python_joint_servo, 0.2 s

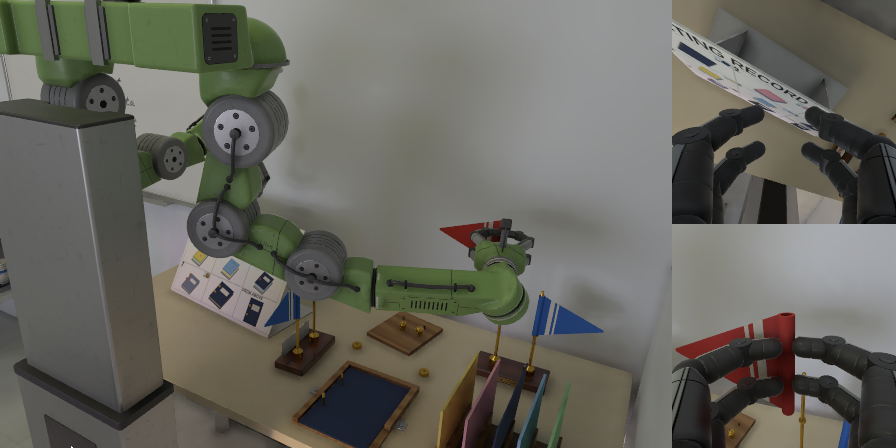R joints 67 -15 70 37 120 -99 31, 486 -521 382, 97 26 0, 26 -97 0, 7, tips 19 -8 130, 18 14 130, -18 14 131, -18 -9 130. L joints 0 0 87 26 120 147 -128, 547 191 334, 0 0 -100, 35 -94 0, 34, tips 18 25 147, 18 -25 146, -18 -25 146, -18 25 146. Torso joints 839. Base. Camera -583 -751 815, 81 47 -36, 51 -86 2
right.servo_j([1.173, -0.270, 1.216, 0.642, 2.098, -1.725, 0.540])
right.gripper.move(0.007)
right.move_thumb(0.019, -0.008, 0.130)
right.move_index(0.018, 0.014, 0.130)
right.move_middle(-0.018, 0.014, 0.131)
right.move_ring(-0.018, -0.009, 0.130)
left.servo_j([-0.006, -0.006, 1.514, 0.454, 2.103, 2.570, -2.243])
left.gripper.move(0.034)
left.move_thumb(0.018, 0.025, 0.147)
left.move_index(0.018, -0.025, 0.146)
left.move_middle(-0.018, -0.025, 0.146)
left.move_ring(-0.018, 0.025, 0.146)
torso.move(0.839)
base.move(0.000, 0.000, 0.000)

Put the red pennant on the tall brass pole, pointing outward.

right.servo_j([1.173, -0.273, 1.218, 0.645, 2.097, -1.724, 0.540])
right.gripper.move(0.000)
right.move_thumb(0.019, -0.005, 0.127)
right.move_index(0.018, 0.007, 0.126)
right.move_middle(-0.018, 0.007, 0.128)
right.move_ring(-0.018, -0.001, 0.125)
left.servo_j([-0.004, -0.006, 1.514, 0.454, 2.104, 2.570, -2.243])
left.gripper.move(0.035)
left.move_index(0.018, -0.025, 0.147)
left.move_middle(-0.018, -0.025, 0.147)
left.move_ring(-0.018, 0.025, 0.147)
